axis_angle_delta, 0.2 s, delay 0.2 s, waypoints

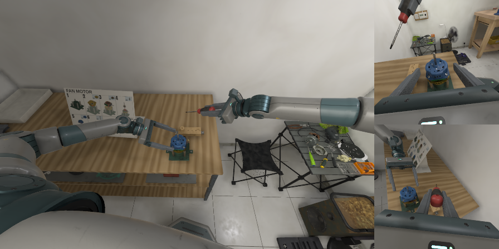R 635 75 1137, 30 76 -58, 95 -28 13, 31. L 522 219 988, 23 -85 -47, -97 -26 0, 110. Base. Head 16 51. Camera 130 22 1644, 61 18 -78, 28 -96 0

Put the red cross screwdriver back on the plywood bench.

right position: 1.1 -0.8 -1.4; rotation: 0.50 -0.23 0.84 9.6; gripper: 0.0
left position: 0.2 2.3 2.5; rotation: 0.00 0.84 -0.54 0.4
base: 0.0 0.0 0.0
head: 0.1 0.0
